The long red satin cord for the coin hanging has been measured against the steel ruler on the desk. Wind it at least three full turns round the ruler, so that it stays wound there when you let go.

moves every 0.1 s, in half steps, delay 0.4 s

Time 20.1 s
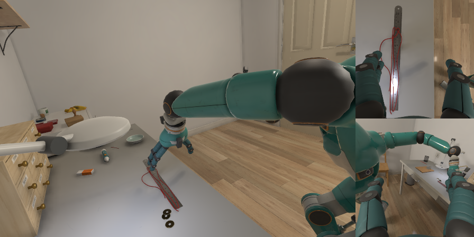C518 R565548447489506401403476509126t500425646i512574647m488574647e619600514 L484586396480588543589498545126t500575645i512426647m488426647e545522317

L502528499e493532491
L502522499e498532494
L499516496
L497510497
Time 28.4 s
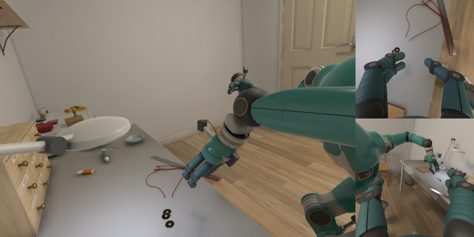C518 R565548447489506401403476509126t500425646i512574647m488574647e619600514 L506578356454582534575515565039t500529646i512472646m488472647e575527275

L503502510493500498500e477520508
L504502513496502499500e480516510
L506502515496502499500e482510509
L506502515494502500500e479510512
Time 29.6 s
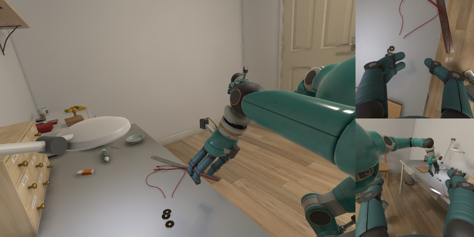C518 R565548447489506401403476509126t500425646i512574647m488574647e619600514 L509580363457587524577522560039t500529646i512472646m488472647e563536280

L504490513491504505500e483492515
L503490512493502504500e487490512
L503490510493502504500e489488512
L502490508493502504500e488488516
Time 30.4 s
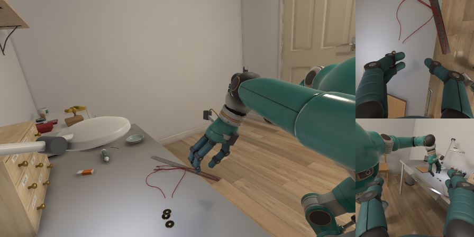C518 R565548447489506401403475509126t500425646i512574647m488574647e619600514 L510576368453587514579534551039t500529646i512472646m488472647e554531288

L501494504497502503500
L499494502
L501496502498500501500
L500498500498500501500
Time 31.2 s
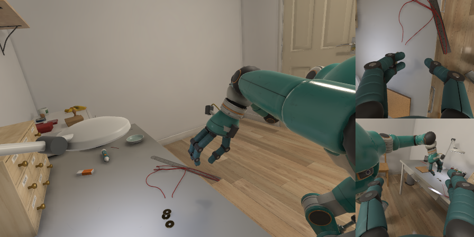C518 R565548447489506401403476509126t500425646i512574647m488574647e619600514 L511573370450586509579540547039t500529646i512472646m488472647e552529291

L504502507495498504500
L511506516490496507500
L519510530484492511500
L525512539479490514500e441508579
L529514544474488520500e435508608
L530514548472486520500e437504622
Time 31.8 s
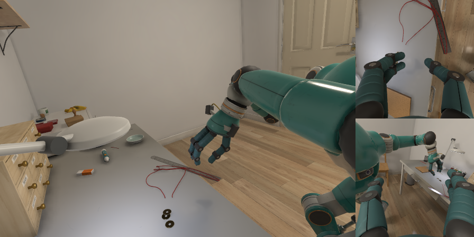C518 R565548447489506401403476509126t500425646i512574647m488574647e619600514 L511574370449586507578542547039t500529646i512472646m488472647e551529292

L533520549474486520500e450488631
L533528549474488520500e471456639
L532534547474488520500e488440649
L530538546472486520500e504446661
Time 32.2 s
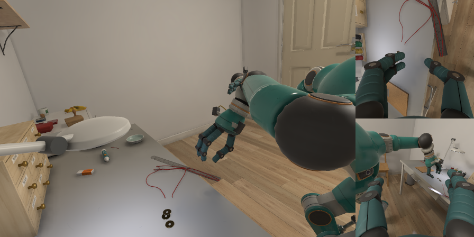C518 R565548447489506401403476509126t500425646i512574647m488574647e618600514 L517576379438578488567560543039t500529646i512472646m488472647e536531316

L528540542474486520500e517462657
L525538539478488517500e527480640
L521530529482492511500e524496601
L514520521488494508500e518502565
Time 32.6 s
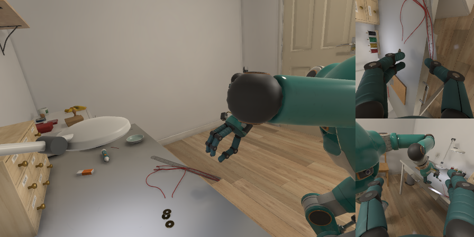C518 R565548447489506401403476509126t500425646i512574647m488574647e619600514 L523582388430563468553577536039t500529646i512472646m488472647e532521348

hold
hold
hold
hold
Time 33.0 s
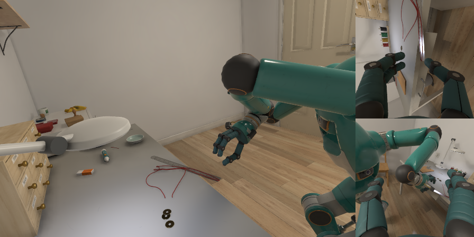C518 R565548447489506401403476509126t500425646i512574647m488574647e618600514 L528588395426549454541587527039t500529646i512472646m488472647e537519369

L498510499497500505500e503500512
L495518495494500510500e510502526
L490530493490500515500e514514542
L483540490487500520500t500496500i500504500m500504500e520522555
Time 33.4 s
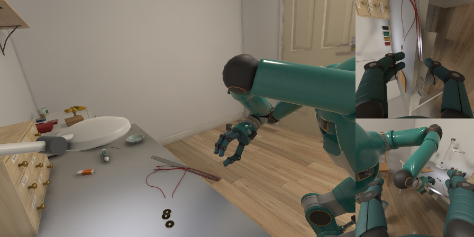C518 R565548447489506401403476509126t500425646i512574647m488574647e618600514 L528589396426547452539588525039t500529646i512472646m488472647e538519373

L480544489486500523500t500495500i500505500m500505500e523528560
L480540487487498520500t500495500m500505500e524532556
L477530486490498515500t500495500i500505500m500505500e519514538
L477518484494500508500t500496500i500505500m500504500e515500523
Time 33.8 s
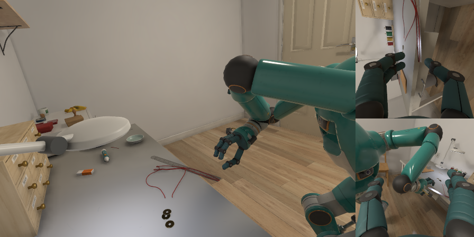C518 R565548447489506401403476509126t500425646i512574647m488574647e619600514 L526594395422537449531593520039t500529646i512472646m488472647e541522381

L477508484t500492498i500505499m500506499e506496507
L477502486t500498500i500502500m500502500
L482500488t500493498i500505499m500505499
L490502493500500500500t500502501i500500501m500499501
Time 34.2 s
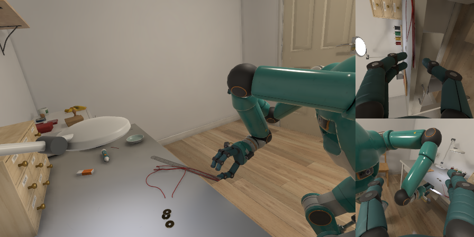C518 R565548447489506401403476509126t500425646i512574647m488574647e619600514 L522601392419522446519598512029t500524646i512477646m488478647e544526389

hold
hold
L500500500t500497500i500504500m500504500
Lt500495500i500505500m500506500
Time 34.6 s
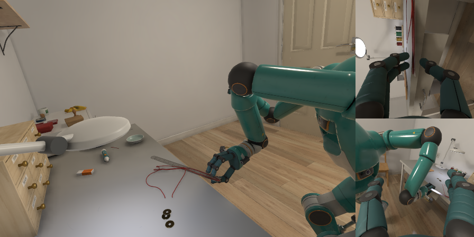C518 R565548447489506401403476509126t500425646i512574647m488574647e619600514 L517602389418521446517598511019t500518645i512482646m488482646e545525389

Li500506500
Lt500495500i500505500m500506500
Lt500495500i500506500m500506500
Lt500495500i500506500m500506500
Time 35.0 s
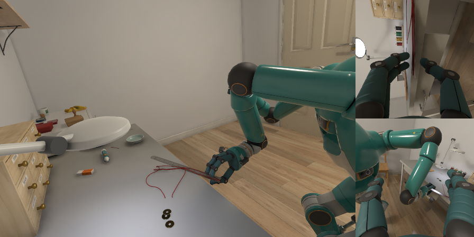C518 R565548447489506401403476509126t500425646i512574647m488574647e619600514 L517602388418521446517598511018t500518645i512483647m488483647e544525389

Lt500495500i500506500m500507499
Lt500495500i500506500m500507499
Lt500501500i500506499m500507499
Lt500500499i500507499m500507499
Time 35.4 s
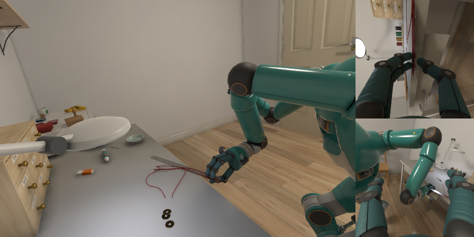C518 R565548447489506401403476509126t500425646i512574647m488574647e619600514 L517602388418521446517598511005t500512645i512489647m488489647e544525389

Lt500493497i500506497m500506497
Lt500479491i500514493m500514493
Lt500469482i500521487m500521487
Lt500468479i500525485m500524485
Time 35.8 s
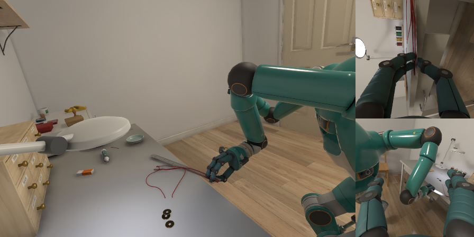C518 R565548447489506401403476509126t500425646i512574647m488574647e619600514 L517602388418521446517598511000t500510646i512493648m488493648e544525389

hold
Lt500470480
Rt500502500i500498500m500498500 Lm500523486
R498502501t500511500i500489500m500489500 L500496500502498501500
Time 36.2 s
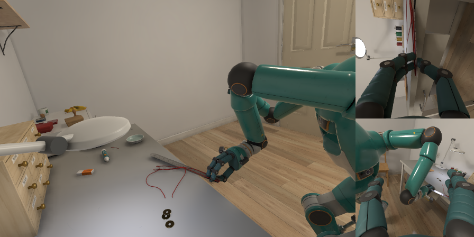C518 R565548447489506401403476509126t500425646i512574647m488574647e619600514 L517602388418520446517598511000t500508645i512495647m488496647e544525389

Rt500512500i500488500m500488500 L500488500505498503500
R494506502499502498500t500511499i500489499m500489499 L500472500510496506500
R490512503t500508499i500490499m500490499 L500456500513496509500
R487516504497502497500t500506500i500489500m500489500 L500438500515500508500
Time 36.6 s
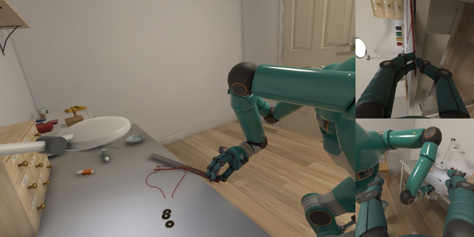C518 R565548447489506401403476509126t500425646i512573647m488573647e619600514 L517602389418520446517598511000t500507645i512495647m488496646e544525389

R485520504497502497500t500506500i500488500m500488500 L502424501514504506500
R485522504497504497500t500506500i500487500m500487500 L502410501510510499500
R483522505497504497500t500507500i500488500m500488500 L501402502509518493500
R483520505497504497500t500508500i500488500m500488500 L501398502506524490500
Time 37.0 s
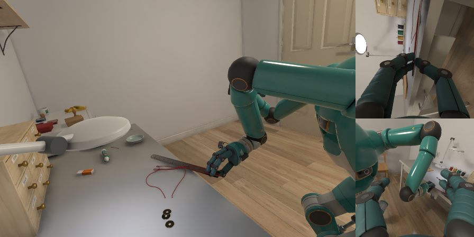C518 R563549447488506401403476510103t500439645i512559647m488559647e619600514 L517596389419520445512598518000t500507644i512496647m488495646e544520387

R483522505t500508500i500488500m500488500 L503396503505528488500e528406401
R483522505497502497500t500509500i500488500m500488500 L503394503504528486500e514434373
R483522505497504497500t500509500i500494500m500494500 L501394502504528486500e499470355
R482520503497504497500t500509500i500495500m500495500 L500396500504528486500e496492354
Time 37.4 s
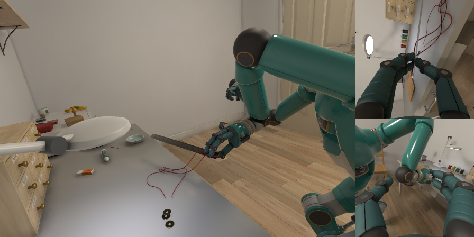C518 R560554448486504401403479513081t500447646i512544646m488544646e621603512 L517578389415525454515596526000t500507644i512496647m488495646e547502377

R481520505497504497500t500511500i500496500m500496500 L501396502504530486500e503508362
R483522505499502496500t500512500 L499396504504530486500e505522376
R483522505499502496500t500506499i500494499m500494499 L499396504504530486500e505532393
R483520505497504497500t500502500i500499500m500499500 L499396504504532486500e505534413
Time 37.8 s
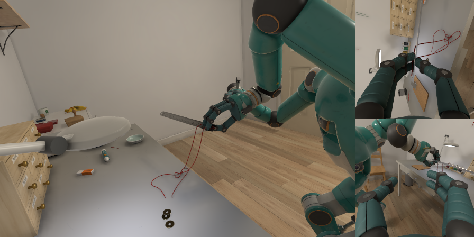C518 R556559449484502401403482516057t500458646i512531647m488531647e622606510 L517552390410538477532592524000t500507644i512496647m488495646e550487342

R483520505497504497500t500506499i500496499m500496499 L499398504504532486500e502534433
R479522500497504497500t500502500i500502500m500502500 L499398504504532486500e499532452
R477524494497504497500 L499400504504532486500e494528473
R476524488497504497500 L499408504505528488500e492520488
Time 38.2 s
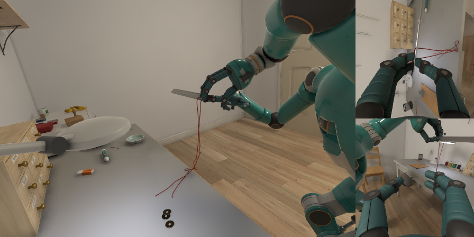C518 R552564450482501402403485518041t500469645i512527646m488527646e622607508 L518530392412548499547586519000t500507644i512496647m488495646e552493318

R475524484497504497500 L499422504504524491500
R472524481497504497500 L501444504502518493500
R473524477496502495500 L501462504503512495500
R473524477496504495500 L501482502
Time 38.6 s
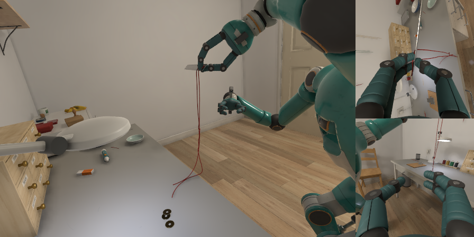C518 R548568450479499402403487521038t500472645i512527646m488527646e622609506 L518511394420557518559580510000t500507644i512496647m488495646e551498312

R471524477497504497500
R471524477497504497500
R473524477497504497500
R473524477497504497500
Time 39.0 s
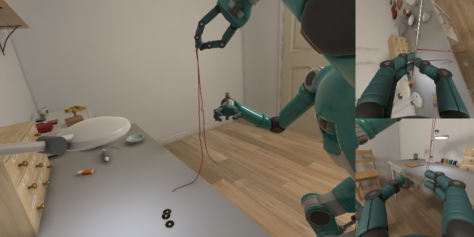C518 R541574445477497403403492523040t500471645i512528646m488528646e620611501 L518497395427561531565576503000t500507644i512496647m488495646e551498312

R473526477499504496500
R471524477496504495500
R471524477496504495500
R475522478497504497500
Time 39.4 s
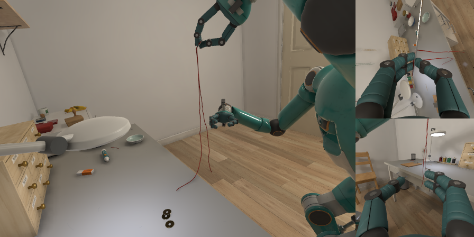C518 R535579440474495404404495526040t500471645i512528646m488528646e617613497 L518497395427561531565576503000t500507644i512496647m488495646e551498312

R478518481499504498500
R484514486499502498500
R490510493499502498500
R495506495
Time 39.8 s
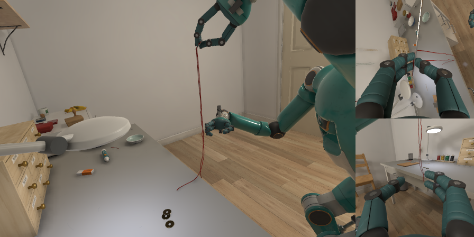C518 R529584436472494404404498529040t500471645i512528646m488528646e615614493 L518497395427561531565576503000t500507644i512496647m488495646e552498312

hold
hold
hold
hold
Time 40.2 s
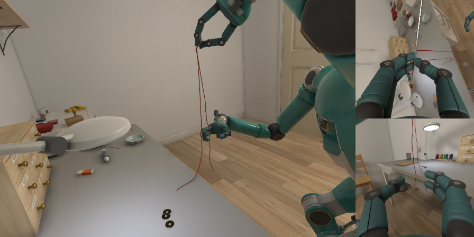C518 R525587432470493405405500531040t500471645i512528646m488528646e613615490 L518497395427561531565576503000t500507644i512496647m488495646e552498312

hold
hold
hold
hold
